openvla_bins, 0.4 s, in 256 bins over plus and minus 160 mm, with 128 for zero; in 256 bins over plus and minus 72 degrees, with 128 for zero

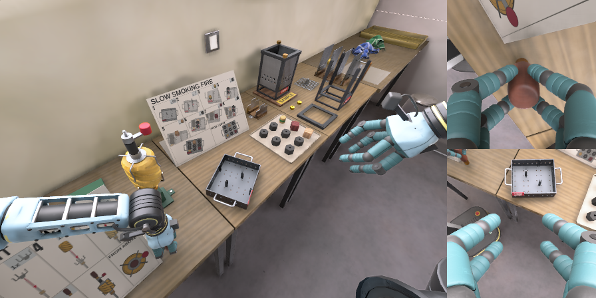R 290 9 429, -54 38 75, 39 -68 63, 45, tips 19 -31 131, 19 31 131, -19 31 131, -19 -31 131. L -167 279 567, 0 68 73, -27 -71 66, 9, tips 20 14 130, 19 -11 130, -19 -10 130, -19 14 130. Base. Head -13 47. Camera 689, 0 -68 -73

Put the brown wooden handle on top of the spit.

128 128 128 128 128 128 103 128 128 128 128 128 128 128 128 128 128 128 128 128 121 121 128 128 128 0 128 128 128 128 128 128 128 128 128 128 128 128 128 128 128 128 128
